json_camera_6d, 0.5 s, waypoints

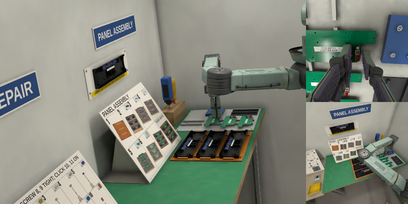R 301 51 2170, 12 96 27, 27 -29 92, 18. Base. Camera 694, -13 -96 -27
{"arm": {"position": [0.301, 0.051, 2.170], "rotation": [-0.956, 0.044, 0.289, 0.265, -0.290, 0.920], "gripper": 0.018}, "base": [0.000, 0.000, 0.000]}

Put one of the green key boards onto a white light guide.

{"arm": {"position": [0.301, 0.051, 2.170], "rotation": [-0.956, 0.044, 0.289, 0.265, -0.290, 0.920], "gripper": 0.007}, "base": [0.000, 0.000, 0.000]}
